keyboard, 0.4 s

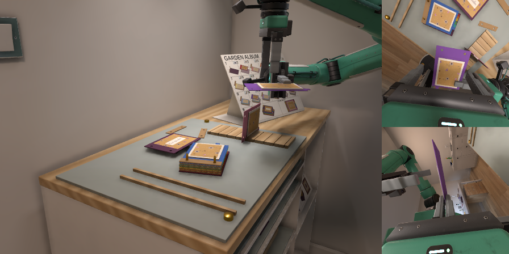R 270 131 851, -4 0 -100, 0 100 0, 4. L 206 74 799, -1 100 0, 5 0 100, 110. Base. Camera 335, 0 29 96, 100 0 0

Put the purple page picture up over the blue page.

R> x4 L> d23 f20 w14 q1
